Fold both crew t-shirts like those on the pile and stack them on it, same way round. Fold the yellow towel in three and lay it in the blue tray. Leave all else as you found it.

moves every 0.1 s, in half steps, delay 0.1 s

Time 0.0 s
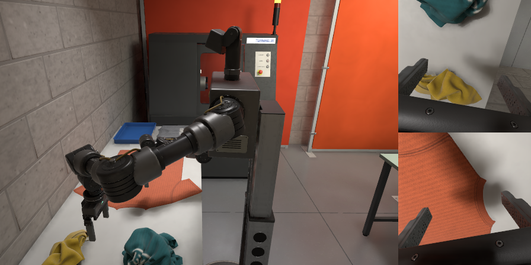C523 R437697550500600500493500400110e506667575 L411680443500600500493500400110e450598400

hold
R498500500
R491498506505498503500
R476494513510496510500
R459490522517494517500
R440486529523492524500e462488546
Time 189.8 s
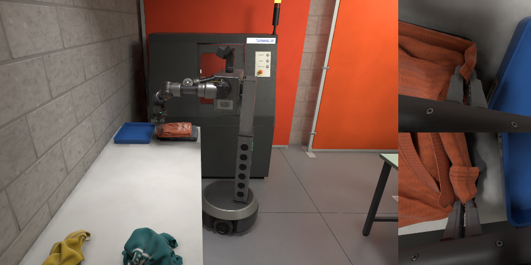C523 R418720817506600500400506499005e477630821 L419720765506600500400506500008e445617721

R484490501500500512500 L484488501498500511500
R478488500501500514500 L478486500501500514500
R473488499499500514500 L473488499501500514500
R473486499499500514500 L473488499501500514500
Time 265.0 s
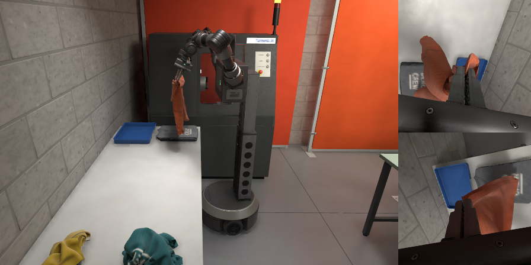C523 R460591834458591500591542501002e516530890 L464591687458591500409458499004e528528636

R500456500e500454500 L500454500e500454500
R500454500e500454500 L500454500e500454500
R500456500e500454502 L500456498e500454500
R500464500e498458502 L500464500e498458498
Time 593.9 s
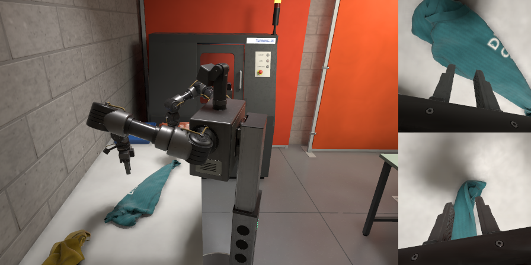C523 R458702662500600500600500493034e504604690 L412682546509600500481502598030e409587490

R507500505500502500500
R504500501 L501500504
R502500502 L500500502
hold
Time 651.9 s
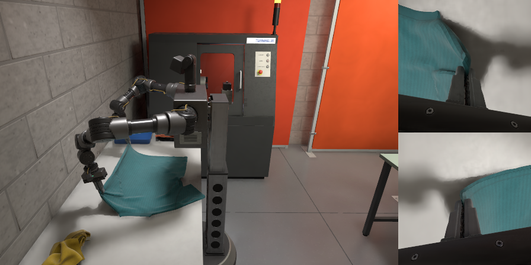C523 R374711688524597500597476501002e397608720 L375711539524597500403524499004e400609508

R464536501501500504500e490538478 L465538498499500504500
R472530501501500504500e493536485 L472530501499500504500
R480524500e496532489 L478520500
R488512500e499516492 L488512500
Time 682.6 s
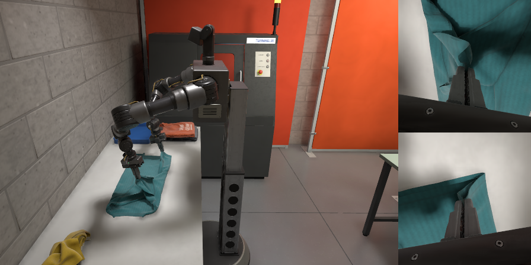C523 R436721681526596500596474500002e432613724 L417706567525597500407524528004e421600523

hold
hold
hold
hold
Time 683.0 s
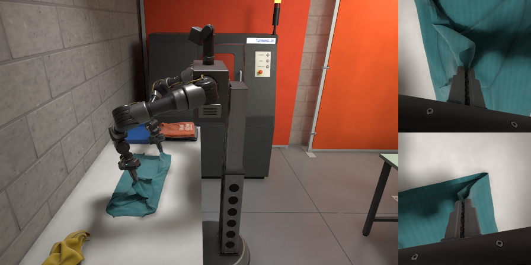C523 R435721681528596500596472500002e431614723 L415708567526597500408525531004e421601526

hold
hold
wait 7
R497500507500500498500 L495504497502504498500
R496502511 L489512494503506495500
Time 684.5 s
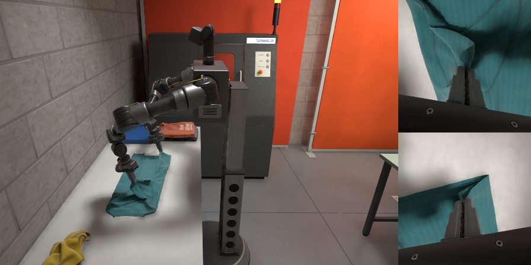C523 R433722683530595500595470499002e431613723 L412711565529596500411527537004e420603530

R489514508500500492500 L477544494504516491500
R489520504500500492500 L477544496505514493500
R493524503501500494500 L483544497503512495500
R494524501499500496500 L488542500503512495500e520552561
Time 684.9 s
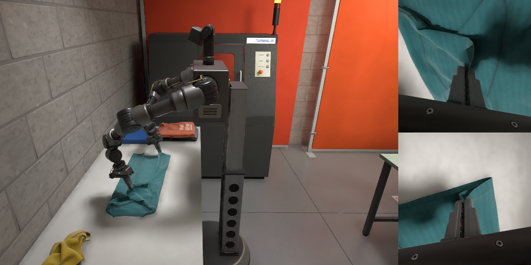C523 R431724685535594500594465499002e430614720 L407719564535594500417531546003e421610540

R496520501499500496500 L492534501504510497500e520550553
R498516500 L496526501
R500510500 L498514498502504500500
hold
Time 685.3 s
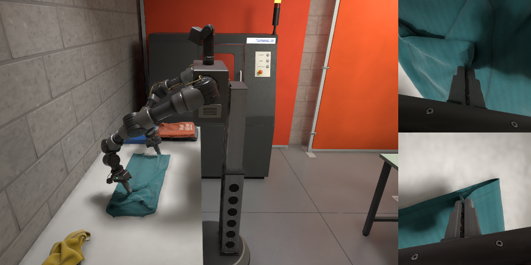C523 R430728685537593500593463499002e429617716 L405726564537593501420532552003e424619550

L500500500
R500500500
hold
hold
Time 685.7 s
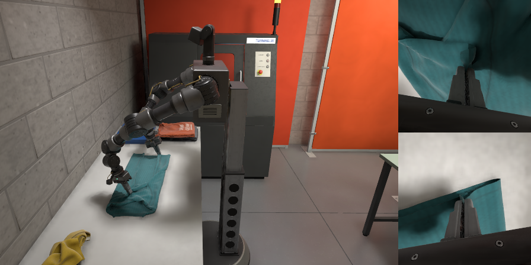C523 R430729685537593500593463499002e429618716 L405727564538593501421532553003e425620551

hold
R502500500500500500523 L500500500500500500523
hold
hold
hold
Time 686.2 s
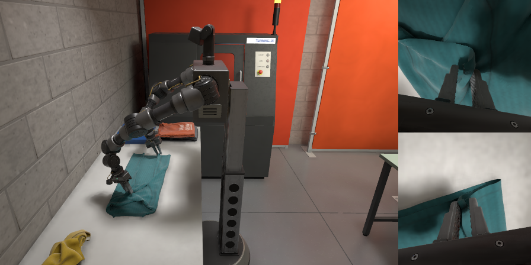C523 R430729685537593500593463499023e429618716 L405727564538593501421532552027e425620552

hold
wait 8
R482498499 L485500509498500502500
R463494499500498500500 L471498518499500504500
R448476495499492506500 L461480530500504512500
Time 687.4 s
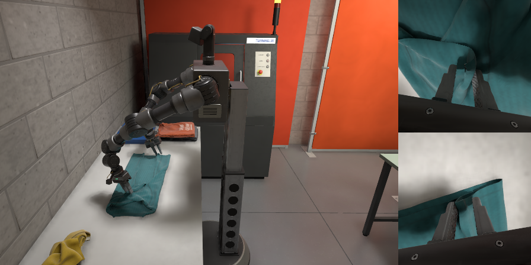C523 R428729685537593500593463499025e429618716 L404727565537593500421531552026e425620553

R452458493497484515500 L457460532502508520500
R467444486493472516500 L463444529502510520500
R486444480492464512500 L476444523503508516500
R500448476492460510500 L489450518502508510500
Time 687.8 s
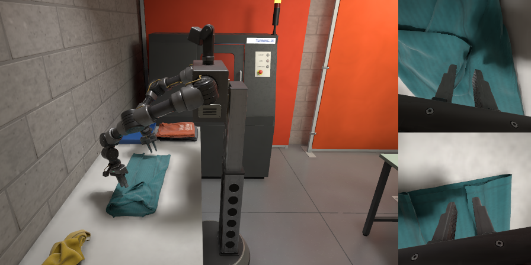C523 R420721683530595501595470512025e426612716 L396720571527596499421522556026e422614551

R501452473491458508500 L491456516501506508500
R501456471489458508500 L490460514501508506500
R500460469491458508500 L492462514503508506500
R502462465491458508500e486468490 L494464509501508506500
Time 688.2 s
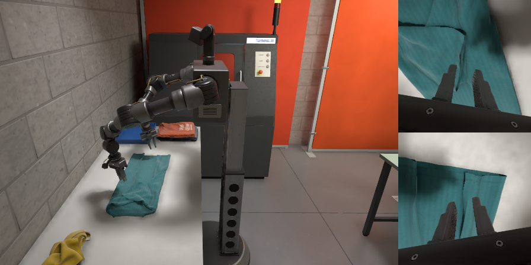C523 R420712678524597503589477539025e424605717 L394711574521598499422517560026e419606545

R503462461491458506500e483466483 L496466509501506508500
R504464458491458506500 L496468509501506508500
R504466458491458508500 L496470509501506508500
R504468458491458508500 L496470509501508506500
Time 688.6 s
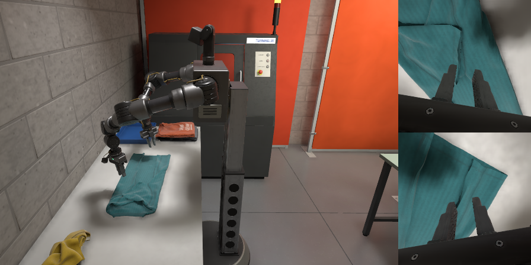C523 R421705671518598503575484564025e421599714 L393705575516599499424513564026e418601541

R502466457489460508500 L496470511501508506500
R502466457489458508500 L494468511501508506500
R502466459491458508500 L494468511501506508500
R504466458493458505500 L494468511501506506500
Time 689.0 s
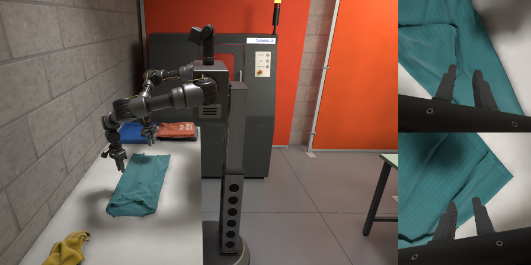C523 R421699663512599501556492583025e419594711 L392699577512599499427509568026e417597539

R502464459497458505500 L494466511501506506500
R504466458496458503500 L494466513501506504500
R504466457498456502500e484466456 L495466515501506504500
R504466457498458502500e485468454 L493466516500506502500
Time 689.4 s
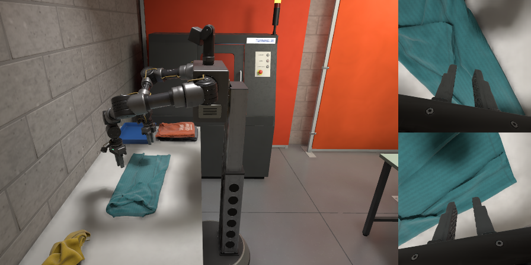C523 R422692655509600501531496595025e417589706 L391692580508600500430506571026e416592538

R504466455498458502500e486470450 L495468515500506502500
R506468454496458503500e489472453 L492468514501506504500
R506468454496456503500 L494468513501506504500
R506468454497456505500 L494468513501506504500
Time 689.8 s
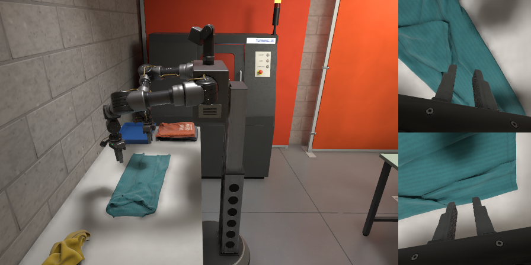C523 R422686647507600502503498600025e414584697 L390686583506600500432504574026e416588539

R505468452499456504500 L495468515501506504500
R505468452498458502500 L493468516501506504500
R505468450498458502500 L493468516501506504500
R505470448496458503500 L493468516
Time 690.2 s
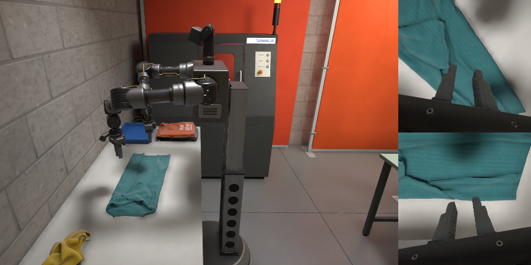C523 R423680638504600502474499597025e413578688 L389680585504600500435502576026e415584539

R507472448496456503500 L495470515499504504500
R507472450496460503500 L495472515499506504500
R506474454498464502500 L495474515
R505480462498470502500 L496478513500504502500
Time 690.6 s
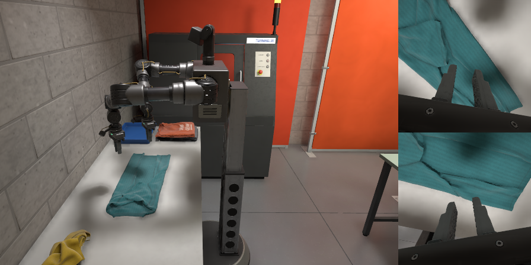C523 R424674628502600501449500586025e412574679 L387675588501600499438501578026e415580541

R503486471498476502500 L498484509
R501492484 L499492504500502502500
hold
hold
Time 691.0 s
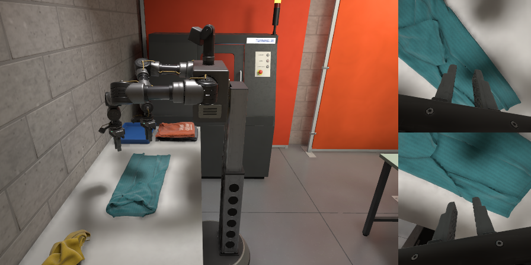C523 R425672623500600500438500578025e413571673 L387672590500600500439500579026e415578542

R500500502500500500500
hold
R502500500 B500500497
B501500488
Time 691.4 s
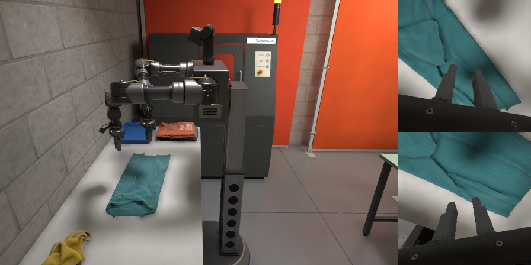C523 R425672623500600500438500578025e413571673 L387672590500600500439500579026e415578542

B502500474
R499500504 L499500504 B503500460
B505500448
L500500508 B506500438
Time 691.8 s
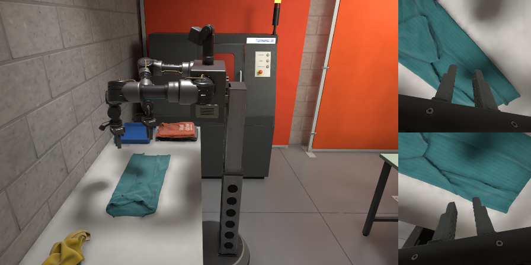C523 R425672631500600501445500583025e416571681 L384672601500600500446500584026e409578549

R501500504 B506500430
B506500424
L502498502500502500500 B507499423
B507499421
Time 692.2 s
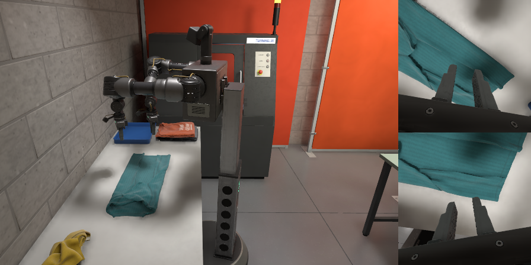C523 R428672652500600500463500593025e428571701 L382672631500600500464500593026e397578574

B507500424
R500500502 B507500431
B506500437
L499498496 B505500446
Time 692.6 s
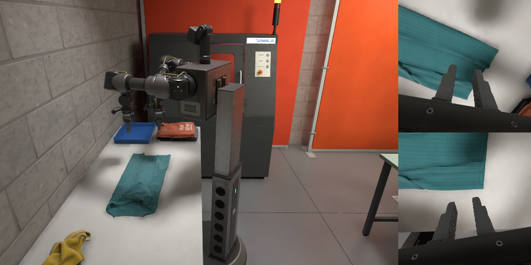C523 R435672673500600500483500599025e446571721 L386672662500600500486500599026e388578603

B503500459
R501498496 L501498494 B503500472
B501500486
R497500494 L497500494500498500500
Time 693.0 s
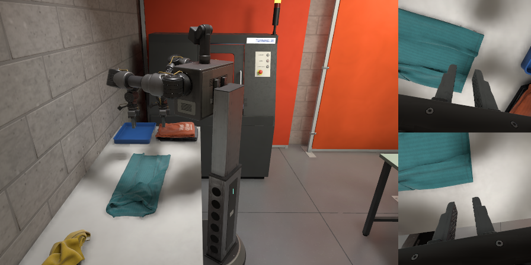C523 R441672682500600500494500600025e459571730 L390672677500600500497500600026e386578621

hold
hold
hold
L502500502
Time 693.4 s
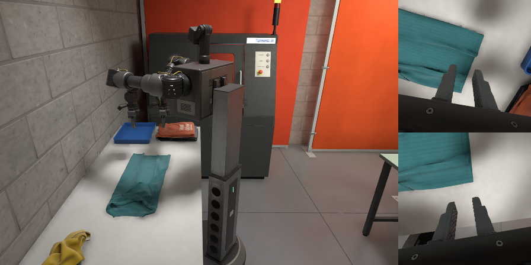C523 R440672682501600500494500600025e459571730 L390672676500600500496500600026e385578622

hold
hold
hold
hold
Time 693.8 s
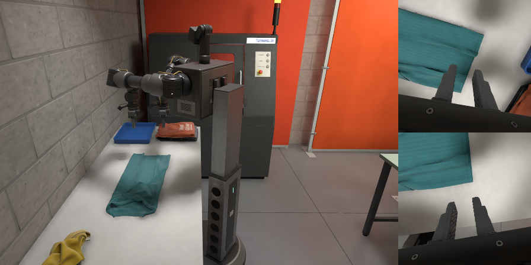C523 R440672682500600500494500600025e459571730 L390672677500600500496500600026e385578622

R500504500 L500504500
R500514500e500514500 L500514500e500514500
R500530500e500530500 L500530500e500530500
R500544500e500544500 L500544500e500544500
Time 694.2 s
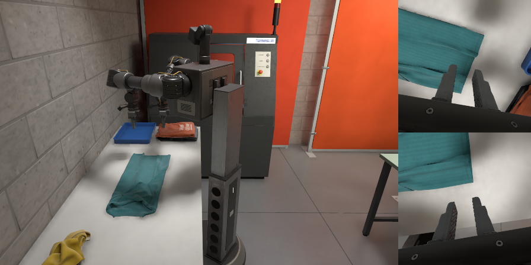C523 R440674682500600500494500600025e459572730 L390674677500600500496500600026e386578622

R500554500e500552500 L500554500e500552500
R500558500e500556500 L500558500e500556502
R502558500e500556500 L500558500e500556500
R500554500e500554500 L500554500e500554500
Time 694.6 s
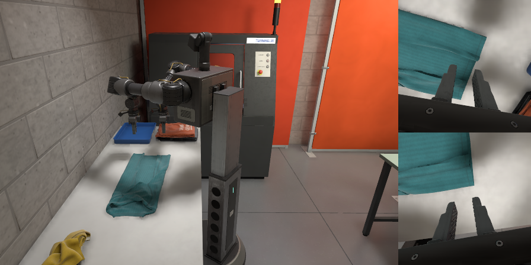C523 R440684682501600500494500600025e459582730 L390684677500600500496500600026e386588622

R500550500e500552500 L502550500e500550500
R500548500e500548500 L502548500e500548500
R500546500e500546500 L500546500e500546500
R500544500e500546500 L500546500e500546500
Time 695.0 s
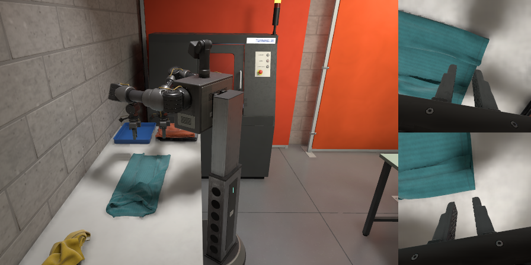C523 R440694682501600500494500600025e459592730 L390694677500600500496500600026e386598622

R500542500e500544500 L500542500e498546500
R502542500e500542500 L500542500e500544498
R502546500e500546500 L500544500e500546500
R500540500e500540500 L500540500e500540500
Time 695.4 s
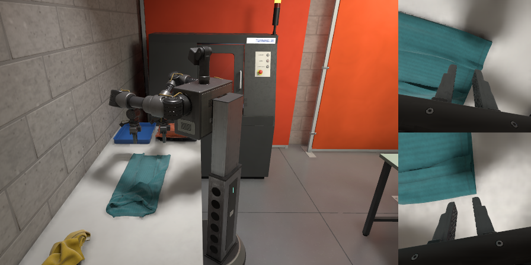C523 R440702682500600500494500600025e459600730 L390702677500600500496500600026e386607622

R500536500e500538500 L502536500e500536498
R500526500e502528502 L502528500e500532500
hold
R500504500
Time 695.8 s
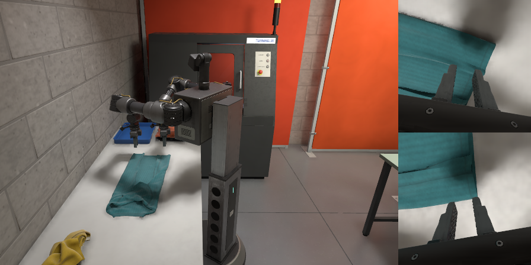C523 R440709682500600500494500600025e459607730 L390709677500600500496500600026e385614622

hold
hold
hold
hold
R503506504498502500519 L498508513498500500518
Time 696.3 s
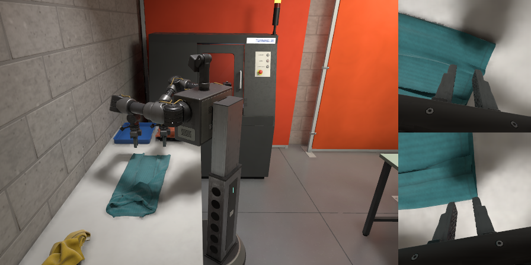C523 R440709682500600500494500600025e459608730 L390709677500600500496500600026e385615622

R503514507496504501500 L497514525496502501500
R507526513492506500500 L495526540494504499500
R507534517490506500500 L495534548492506500500
R508542519490508500500 L493544548492506500500
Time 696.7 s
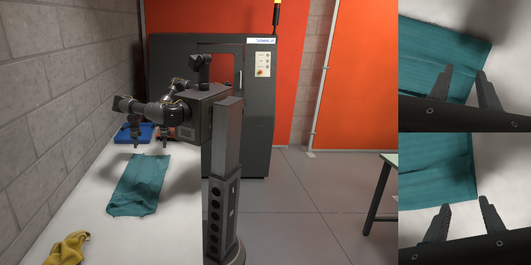C523 R441711683500600498496502600044e461610733 L390711680500600498497502600043e389616627

R507548515488508500500 L494548542492506500500
R506552509488508500500 L495552527492504500500
R503554504490508502500 L497556517492504501500
R502556500494506501500 L499556506
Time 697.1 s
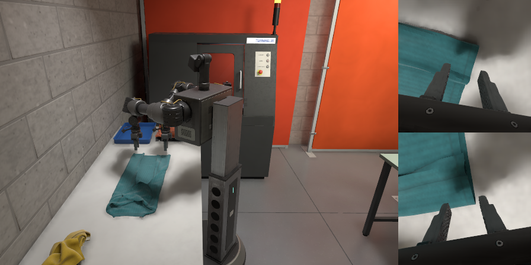C523 R442720686500600490501510599044e465619739 L388720688501600492501508600044e401624640

R500554500 L500554502498502502500
R500548498 L500546500
R498536498 L500538500
R500522500 L498522500
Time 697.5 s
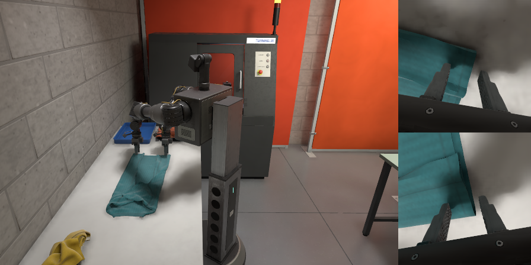C523 R442730686500599487504513599044e467628740 L388730689500599489502511599044e408633645

hold
hold
hold
hold
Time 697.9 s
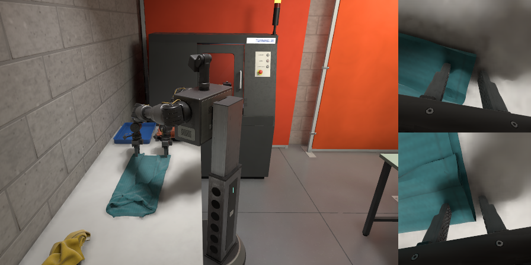C523 R442733686500599487504513599044e467630739 L388733689500599489502511599044e410635646

R500500500
R500502500 L502504500
L502506498
L502506498
L500506498
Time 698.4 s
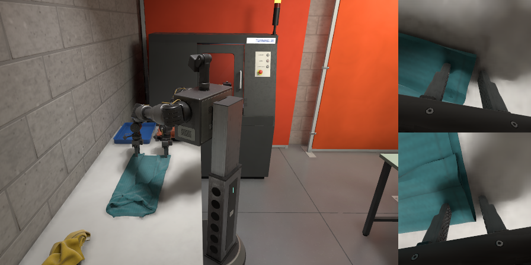C523 R442733686500599487504513599044e467630739 L388733689499599490502510599045e410636646

R500502500
hold
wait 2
R500502498500500500490 L499506496498500500490
R499502496498500500500 L501506494496500499500
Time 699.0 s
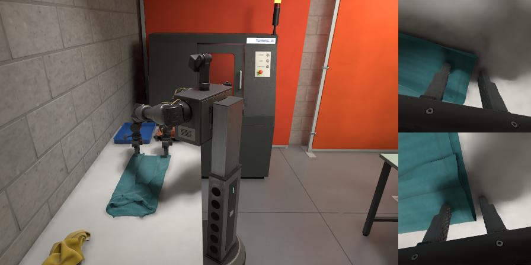C523 R442733686500599488504512599044e467630739 L388734689500600490502510599044e410636646

R499500494496498501500 L500506492494500499500
R497500494494498499500 L500504490494500499500
L500504490494500501500
hold
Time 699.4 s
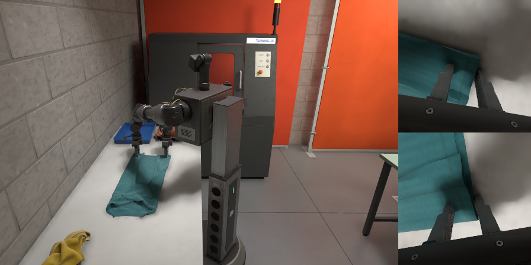C523 R442733685500599485503515599034e468631740 L388733689500599488502512599035e411636647

hold
R499502496500500500490 L500506492498500498490
R499502494496500501500 L502506489496500499500
R498500490494500501500 L501504486494500499500
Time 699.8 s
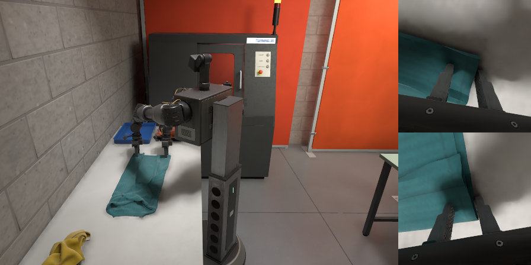C523 R442733685500599485503515599035e468631740 L388734689500599487502513599028e412636647

R498500488492500501500 L501504486492500501500
R498500490494500501500 L501504486492500501500
R499502494496500501500 L500504488
L500504490496500499500
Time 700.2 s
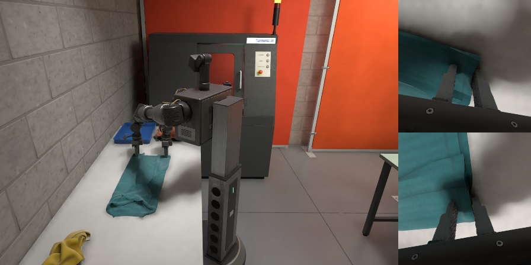C523 R442733683499598481503519598025e469631741 L388733687500599484502516599025e413637648

hold
hold
hold
R499502496498500500493 L501504494496500501493
R499502496494500501500 L500506492494500501500
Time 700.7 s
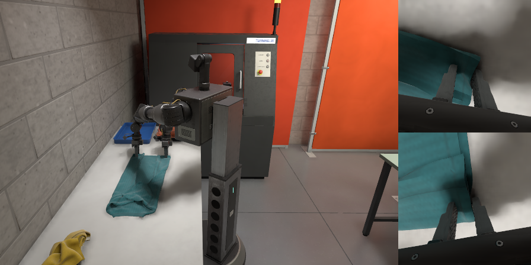C523 R442733683499598481503519598025e469632741 L388733687500599483502517599025e414637649

R499502494492500500500 L500506490492500501500
R499500496490502500500 L500504488490500502500
hold
hold
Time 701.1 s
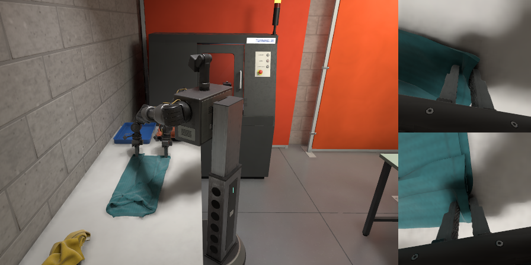C523 R442733683499597476504524597018e470632743 L388733686500598480502520598019e419639651

R500502498
hold
hold
R500502498498500500491 L499504496498500500491
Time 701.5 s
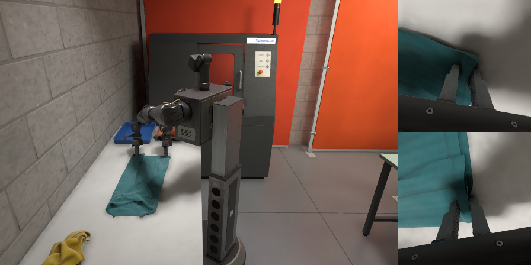C523 R442733683499597475504525597018e471633743 L389733686499598479502521598019e420640652

R500502498498500500491 L499504496498500500491
R500502498498500500491 L499504496498502500493
L500504498500502500495
hold
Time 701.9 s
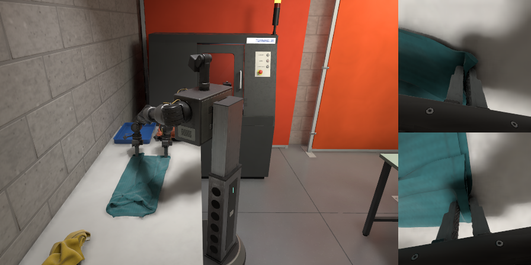C523 R442733683499597475504525597018e471633744 L388733685499598478502522597007e421640652

hold
hold
R500502500500500500495
R500500500502500500495
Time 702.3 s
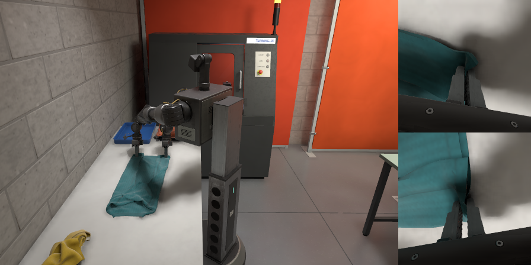C523 R442733682499597474504526597009e472633744 L388733685499598478502522598004e420640652

R500502500502500500495
hold
hold
hold
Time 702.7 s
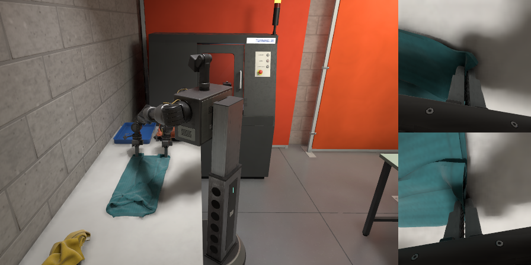C523 R442733682498597475504525597004e471633743 L388733685499598478502522598004e420640652

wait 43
R500494500504500499500 L499500494502500498500e473484489
R500482502510502498500 L499488496506502499500e444464472
R498468502518502499500 L496470499514504497500e409446450
R500458500524502498500 L497454505520504498500e399438438
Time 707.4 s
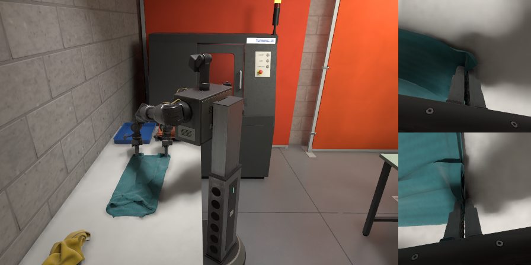C523 R442731683499598478505522598004e470631743 L389732685499598480503520598004e416637650

R500448502528500497500 L497442507524502498500
R501444508528498497500 L501440508528500499500
R501444514528498499500 L500442512530498498500
R501448516528498499500 L501446514528498499500
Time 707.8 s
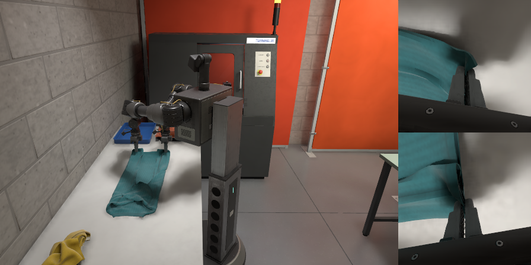C523 R442721684500600495505505600004e463622736 L388722686500600496504504600004e398626637

R501458514524498498500 L500456512522498498500
R501468514518500499500 L500466508516500497500
R500482510 L499482504510500498500
R501494504504500499500
